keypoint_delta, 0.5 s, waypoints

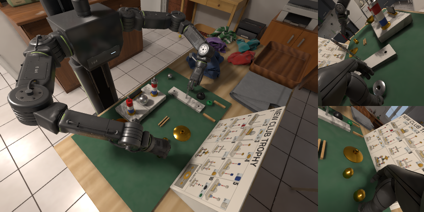R 23 596 223, 0 100 0, 100 0 6, 34, tips 13 7 105, 13 71 106, 5 37 62, -8 33 55, -18 33 50. L 214 614 632, 0 100 0, 45 0 89, 48, tips 13 -9 105, 20 -70 106, 6 -69 106, -8 -34 55, -18 -33 50. Base. Camera 657, 2 79 61, 100 -3 0

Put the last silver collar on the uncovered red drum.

R500500500495500500504500500t500499500i500500500m500501500r500500500l500500500 L500522500492501485507501514t500493500i500509500m500511500r500500500l500500500 B500500500
